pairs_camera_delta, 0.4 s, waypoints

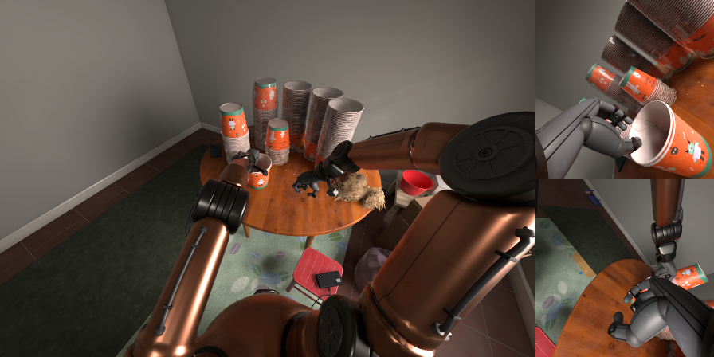R 134 58 648, 7 73 68, -88 -27 38, 11, tips 15 23 90, 14 56 92, 5 37 62, -9 34 56. L -60 -79 857, 0 35 94, -20 92 -34, 23, tips 13 -22 105, 18 -58 105, 3 -57 105, -10 -58 102. Camera 1514, 0 -70 -71

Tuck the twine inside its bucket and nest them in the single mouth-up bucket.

R: position x=+0 y=+0 z=+0 grip=+1 thumb thumb_x=+0 thumb_y=+0 thumb_z=+0 index index_x=+0 index_y=+0 index_z=-1 middle middle_x=+0 middle_y=+0 middle_z=+0 ring ring_x=+0 ring_y=+0 ring_z=+0 | L: position x=-41 y=+21 z=-65 rotation rx=-0.1 ry=-0.1 rz=+0.0 grip=+1 thumb thumb_x=+0 thumb_y=+0 thumb_z=+0 index index_x=+0 index_y=+0 index_z=+0 middle middle_x=+0 middle_y=+0 middle_z=+0 ring ring_x=+0 ring_y=+0 ring_z=+0
